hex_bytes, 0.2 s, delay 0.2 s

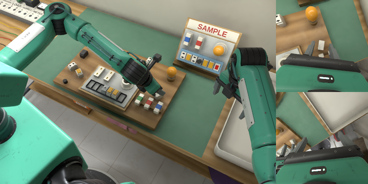R 276 723 467, 0 100 0, 56 1 -83, 110. L 49 846 628, 44 86 28, 53 0 -85, 50. Camera 942, -3 81 58, 100 4 0

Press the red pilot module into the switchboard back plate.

8017FF8008008008000007E58008338008008008C0
